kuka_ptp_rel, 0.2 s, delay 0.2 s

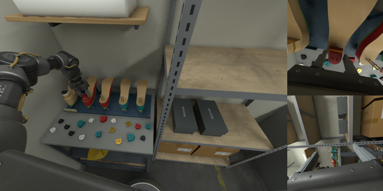R joints -47 1 -12 64 15 79 -90, 75 -215 -26, 99 9 10, 11 -11 -99, 110. L joints 92 48 -122 54 -65 19 -72, 566 568 162, 0 0 -100, 13 -99 0, 52. Torso joints 850. Base. Camera 128 19 746, 67 16 -73, 23 -97 0

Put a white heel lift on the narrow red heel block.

R: PTP_REL {A1 -0.02, A2 0.04, A3 0.00, A4 0.13, A5 -0.01, A6 -0.15, A7 0.03}
L: PTP_REL {A1 -0.80, A2 5.39, A3 3.66, A4 10.27, A5 -0.89, A6 -6.09, A7 12.18}
